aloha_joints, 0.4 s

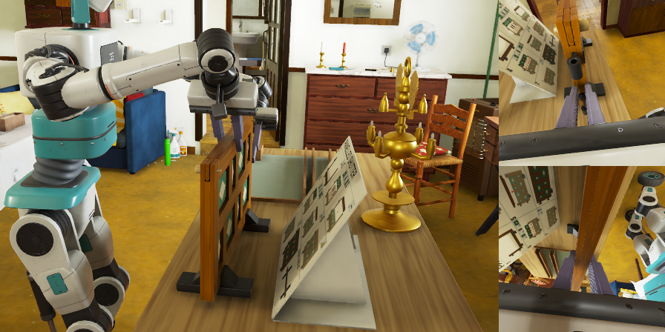R joints 84 69 -64 67 -63 101 105, 488 -410 266, 10 60 -80, -99 16 0, 25. L joints 82 10 -91 59 -46 55 -69, 532 -143 162, -13 -80 -59, -99 16 0, 14. Torso joints 384. Base. Camera 500 -1497 546, 3 96 -29, 100 -2 3
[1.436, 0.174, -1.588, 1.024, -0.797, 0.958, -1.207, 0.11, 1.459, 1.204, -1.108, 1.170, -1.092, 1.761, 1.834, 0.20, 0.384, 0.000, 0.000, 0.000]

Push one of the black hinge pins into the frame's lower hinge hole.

[1.415, 0.177, -1.573, 1.006, -0.786, 0.966, -1.236, 0.00, 1.454, 1.199, -1.112, 1.158, -1.092, 1.764, 1.823, 0.00, 0.384, 0.000, 0.000, 0.000]
